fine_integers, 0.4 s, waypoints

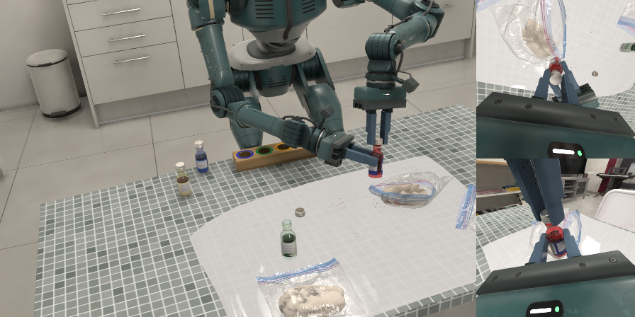R 613 68 99, 65 74 -16, 75 -61 26, 30. L 604 78 146, 23 -14 -96, 15 -97 18, 23. Base. Camera 1654 -372 745, -87 10 -48, 18 98 -11
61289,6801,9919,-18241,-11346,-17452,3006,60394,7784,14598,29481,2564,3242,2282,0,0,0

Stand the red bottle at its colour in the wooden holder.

61199,6863,9855,-18185,-11369,-17436,5006,60355,7756,14637,29453,2700,3245,0,43,-44,8
